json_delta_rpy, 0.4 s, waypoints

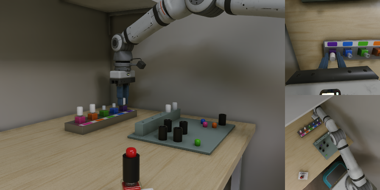R 782 -193 62, -1 0 -100, -3 100 0, 26. Camera 239 583 225, 50 -85 -14, -86 -51 1

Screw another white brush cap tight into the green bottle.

{"arm": {"position": {"x": -1.8, "y": -0.4, "z": 20.1}, "rotation": {"roll": 0.0, "pitch": -0.1, "yaw": 0.1}}}
